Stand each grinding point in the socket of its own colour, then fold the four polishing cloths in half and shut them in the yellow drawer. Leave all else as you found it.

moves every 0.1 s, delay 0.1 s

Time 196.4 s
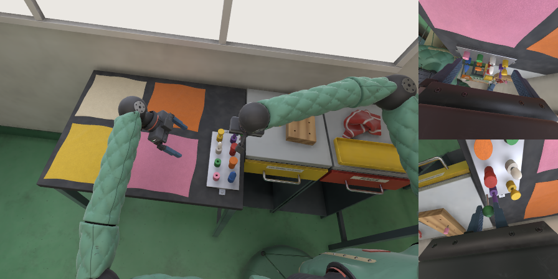C558 R545683368505594534401501514023e667632380 L492687361570570490514500599110e447671242

R459497478
R465501481
R471506484
R479512488
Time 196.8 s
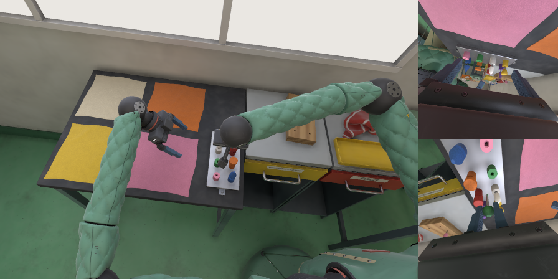C558 R530684354505594534401501514023e648631374 L492687361570570490514500599110e447671242

R486515492
R492514495
R495509496
R497504497
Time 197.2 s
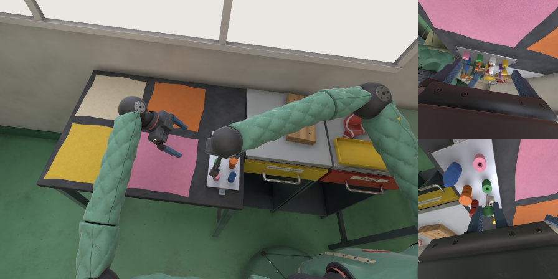C558 R526690351505594534401500514023e644634372 L492687361570570490514500599110e447671242

hold
hold
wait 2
R501499498
R500500498
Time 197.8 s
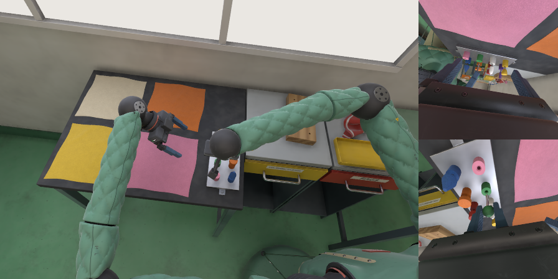C558 R526690351505594534401500514023e643634372 L492687361570570490514500599110e447671242

R499501498
R499502498
R500504498
R501504498
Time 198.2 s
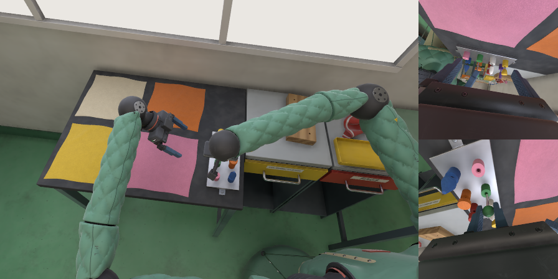C558 R525692350505594534401500514023e643635372 L492687361570570490514500599110e447671242

R501504499
R501504499
R501504499
R501505498
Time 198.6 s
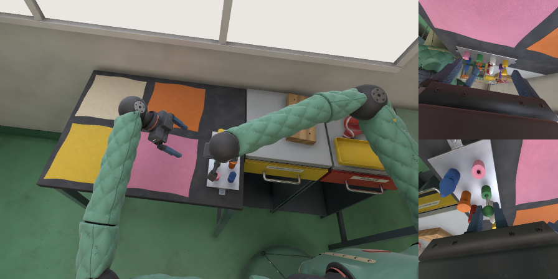C558 R526694350505594534401501514023e642636372 L492687361570570490514500599110e447671242

R501496499
hold
hold
hold
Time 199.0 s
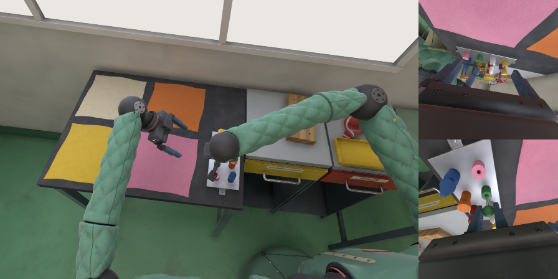C558 R526694350505594534401500513023e643636372 L492687361570570490514500599110e447671242

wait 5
R501499499
R501501499
R501502499
R501503499
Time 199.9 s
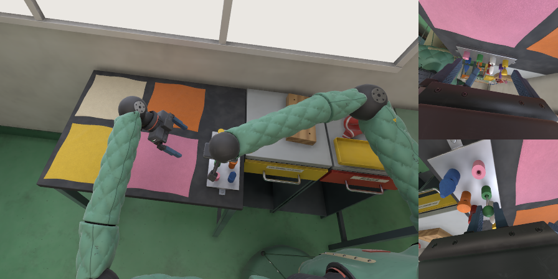C558 R526694350505594534401500514023e643636373 L492687361570570490514500599110e447671242

R501503498
R501503498
R501502499
R501502499
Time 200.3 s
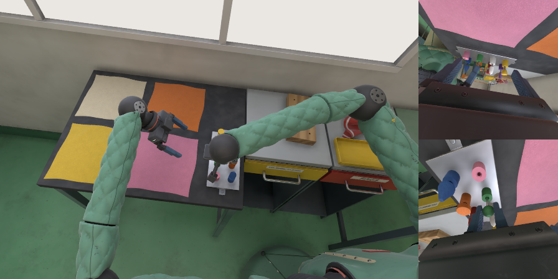C558 R526696350505594534401500513023e643637373 L492687361570570490514500599110e447671242

R501503499
R501503499
R500503499
R500503499
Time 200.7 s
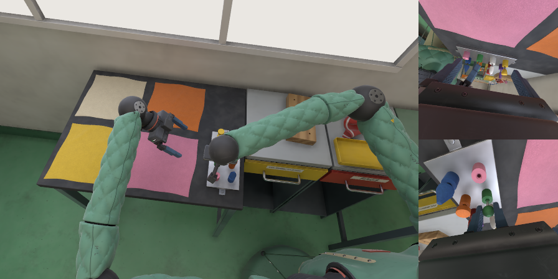C558 R526698350505594534401500513023e642638373 L492687361570570490514500599110e447671242

R501502499
R501502499
R501502499
R501502499
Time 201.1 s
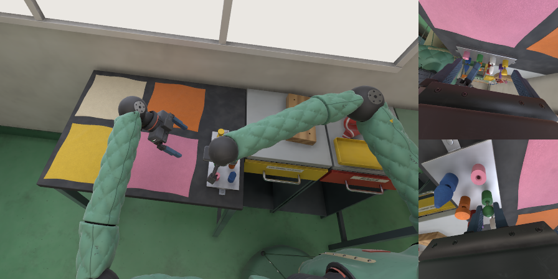C558 R526700350505594534401500514023e642639373 L492687361570570490514500599110e447671242

R501501499
R501502499
R501498499
hold
hold
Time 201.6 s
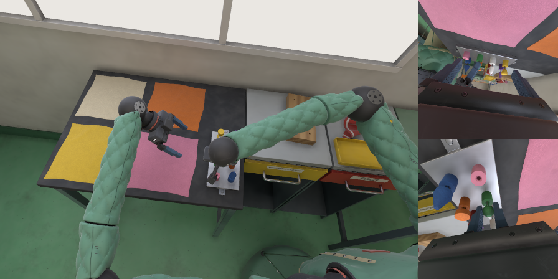C558 R526700350505594534401500513023e642639373 L492687361570570490514500599110e447671242

hold
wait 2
R501499499500500500515
hold
hold
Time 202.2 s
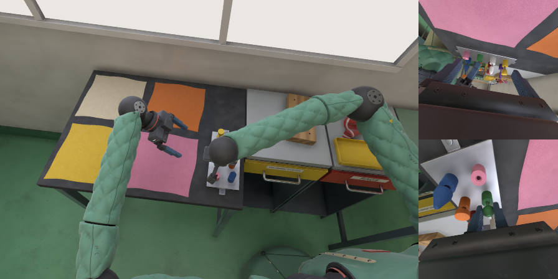C558 R526700350505594534401500513023e642639373 L492687361570570490514500599110e447671242

hold
hold
hold
hold
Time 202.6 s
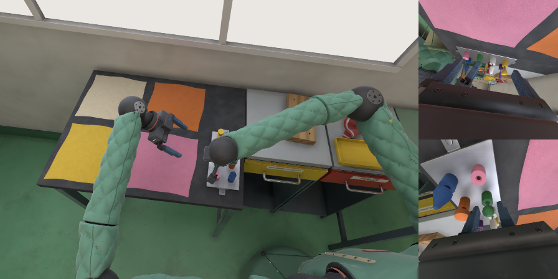C558 R526700350505594534401500513038e642639373 L492687361570570490514500599110e447671242

hold
R501492499
R501485499
R501475499501500501500
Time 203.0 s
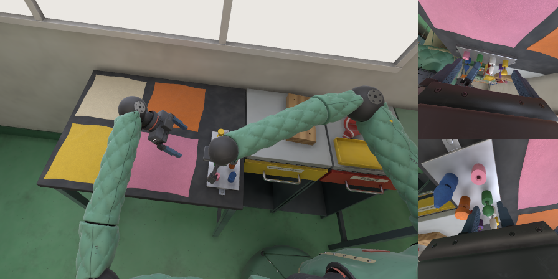C558 R526698350505594534401500513038e642638373 L492687361570570490514500599110e447671242

R504469499
R516469502
R529475506
R540486510
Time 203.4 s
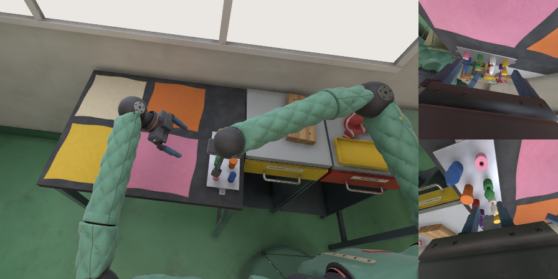C558 R531687353504594534401499513038e649632374 L492687361570570490514500599110e447671242

R546493512
R548497513
R549498512
R549499512
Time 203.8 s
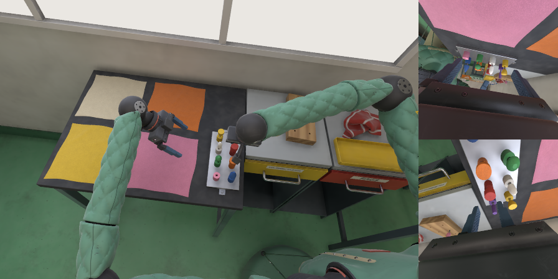C558 R548685364504594534401499513038e667632381 L492687361570570490514500599110e447671242

R549499512
R550499512
R550499512
R549499512
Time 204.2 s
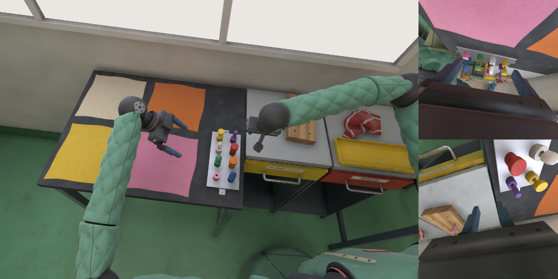C558 R566685375504594534401499513038e687633385 L492687361570570490514500599110e447671242

R548498512
R549498512
R550498513
R549499512
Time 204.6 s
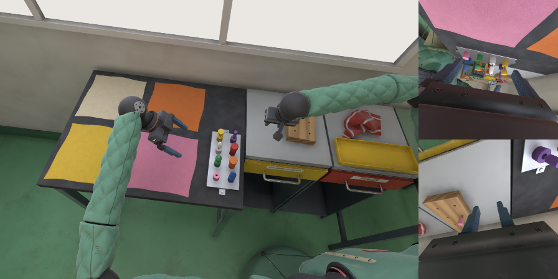C558 R584685386504594534401499513038e707635386 L492687361570570490514500599110e447671242

R550499512
R549499512
R549499512
R549502512
